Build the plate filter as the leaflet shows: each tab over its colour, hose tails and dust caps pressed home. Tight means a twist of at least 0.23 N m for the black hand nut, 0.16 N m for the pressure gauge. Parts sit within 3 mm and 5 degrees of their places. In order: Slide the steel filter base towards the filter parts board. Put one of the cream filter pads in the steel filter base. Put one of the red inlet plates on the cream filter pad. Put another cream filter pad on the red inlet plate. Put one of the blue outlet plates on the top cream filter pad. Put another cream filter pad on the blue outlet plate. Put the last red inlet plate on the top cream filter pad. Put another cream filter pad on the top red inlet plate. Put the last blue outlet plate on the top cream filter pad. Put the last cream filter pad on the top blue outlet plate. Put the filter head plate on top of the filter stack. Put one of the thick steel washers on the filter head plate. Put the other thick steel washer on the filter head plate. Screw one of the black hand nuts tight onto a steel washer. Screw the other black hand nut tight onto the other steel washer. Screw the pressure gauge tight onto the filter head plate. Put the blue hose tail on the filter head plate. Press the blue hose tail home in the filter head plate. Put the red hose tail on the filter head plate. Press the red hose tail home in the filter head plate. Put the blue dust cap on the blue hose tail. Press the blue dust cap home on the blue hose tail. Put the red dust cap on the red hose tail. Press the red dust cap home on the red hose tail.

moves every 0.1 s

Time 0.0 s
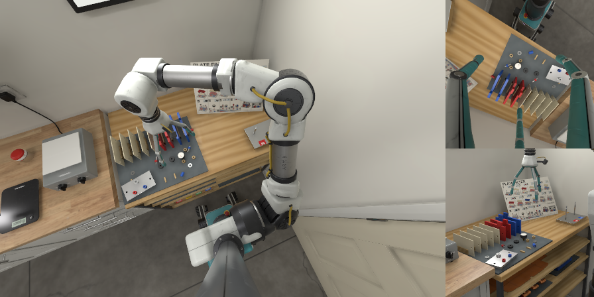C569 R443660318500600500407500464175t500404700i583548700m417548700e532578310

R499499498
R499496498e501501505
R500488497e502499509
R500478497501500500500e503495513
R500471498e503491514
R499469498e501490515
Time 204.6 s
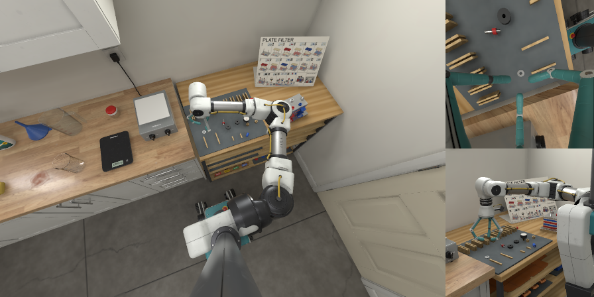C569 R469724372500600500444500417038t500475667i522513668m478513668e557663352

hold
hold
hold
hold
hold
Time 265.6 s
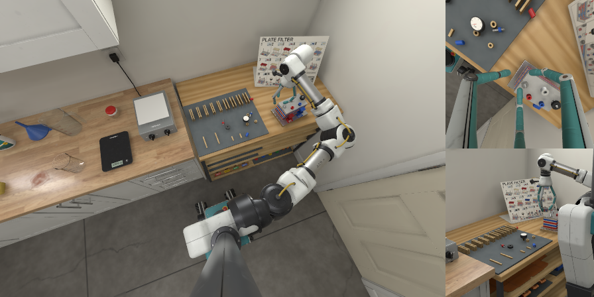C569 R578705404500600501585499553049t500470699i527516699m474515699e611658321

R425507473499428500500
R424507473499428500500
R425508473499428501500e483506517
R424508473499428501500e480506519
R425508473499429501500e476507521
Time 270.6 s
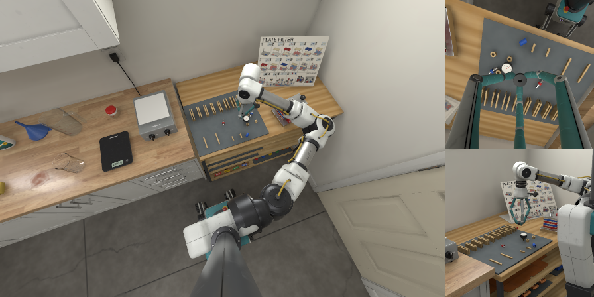C569 R524711384500600500401500489025t500482698i516509699m483510699e599662333

R577474519500456499500
R577475519500455499500
R578478519500453499500
R578481520501451500500e523489476
R579486520501449500500
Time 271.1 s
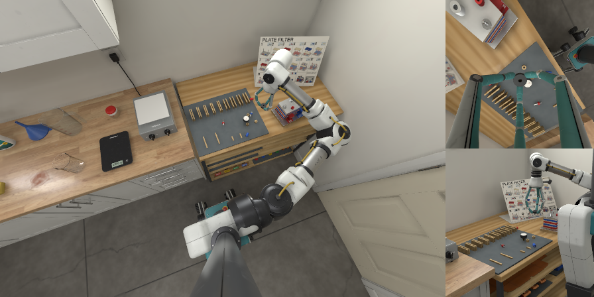C569 R557702393500600500428499430025t500482698i516509699m483510699e610658323

R579490520501446500500
R576497518501446499500i484493494m517489493
R569504517501449499500
R555512513501458499500
R537519508501471499500
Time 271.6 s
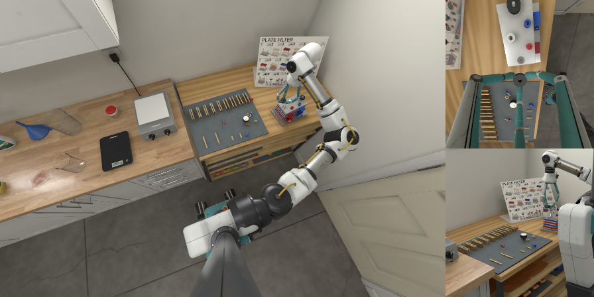C569 R585702401499600500488500401025t500482698i516510698m482509699e614657318

R521521504501483499500
R508518501
R503512499
hold
hold
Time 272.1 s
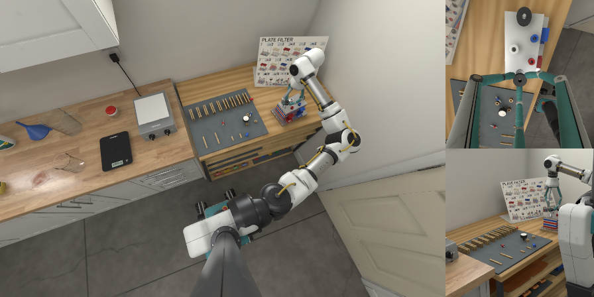C569 R590709402500600500503500400025t500482698i516510698m482509699e616658316

hold
hold
Ri485493495m518490493
hold
hold
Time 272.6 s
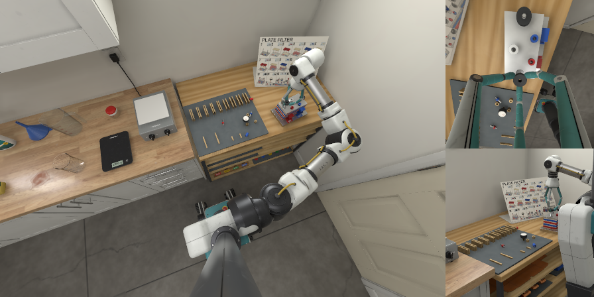C569 R590709402500600500503500400025t500482698i516510698m483510699e616658316

R499499498
R499500498500499500500
R499501498
R499502498
R499504498
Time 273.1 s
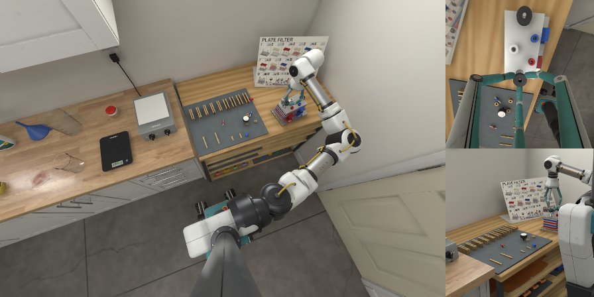C569 R590710402500600500504500400025t500482698i516510698m483510699e616658316

R499505498
R499506498
R499506499
R499506499
R499506499
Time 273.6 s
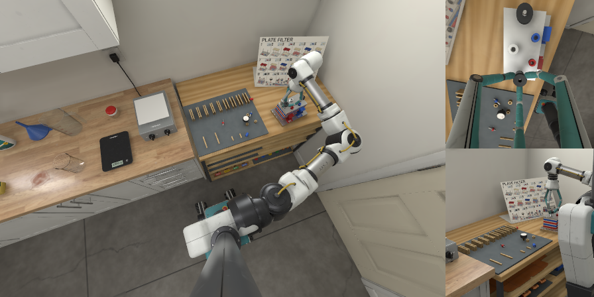C569 R590712402500600500504500400025t500482698i516510698m483510699e616658315

R499506498
R499506498t500510497m519491493
R499505498
R499505498
hold
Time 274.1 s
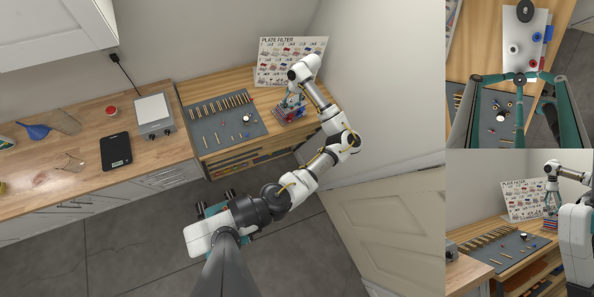C569 R590715402500600500504500400025t500482698i516509698m483510699e616659315

R499502498
hold
hold
R498498498500508500500
R497497499500517500500
